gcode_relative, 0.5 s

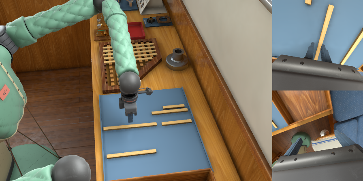R 568 -610 1073, 0 0 -100, 0 -100 0, 110. L 699 -123 903, 0 1 -100, 9 -100 -1, 23. Base. Camera 706 -942 1871, 2 71 -70, 100 -2 0

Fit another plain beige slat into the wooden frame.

T1 G91 G1 X0.0 Y0.8 Z0.5
T2 G91 G1 X0.1 Y-10.6 Z-11.1
